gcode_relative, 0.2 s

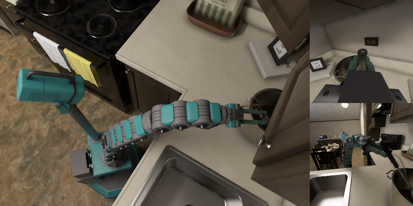R 688 -163 1199, 96 -23 -16, -26 -94 -23, 24. Camera 240 -348 1961, 10 40 -91, 97 -24 0

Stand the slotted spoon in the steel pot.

G91 G1 X5.9 Y-1.7 Z-17.9 A-3.0 B3.7 C2.6 S0.4
